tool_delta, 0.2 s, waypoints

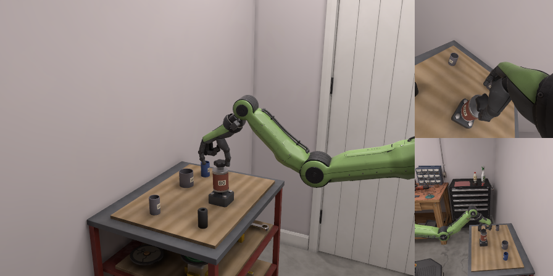R 15 492 1247, 0 100 0, -90 0 44, 45, tips 2 3 122, 15 82 125, 6 43 74, -10 40 66. Base. Camera 647, 0 31 95, 100 1 0

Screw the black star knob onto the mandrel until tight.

R506517499500500498489t510503501m500500500r500500499 B500500501
